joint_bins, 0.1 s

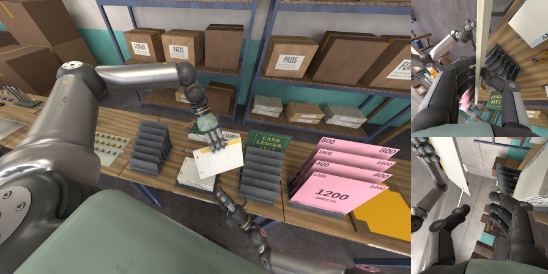R joints 33 26 -120 79 65 35 -139, 353 72 178, 30 90 32, 34 21 -92, 35, tips 0 -27 145, 23 26 147, 0 25 147, -23 26 147. L joints 98 50 -100 104 -65 37 12, 467 133 363, -28 -55 -79, 67 48 -57, 0, tips 0 9 143, 23 -9 147, 0 -9 146, -23 -9 147. Torso joints 935. Base. Camera 127 33 819, 60 27 -75, 41 -91 0

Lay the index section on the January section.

129 126 129 122 130 140 132 71 128 128 128 128 128 128 128 128 128 128 128 128 120 139 127 131 131 134 127 0 128 128 128 128 128 128 128 128 128 128 128 128 128 128 128 128
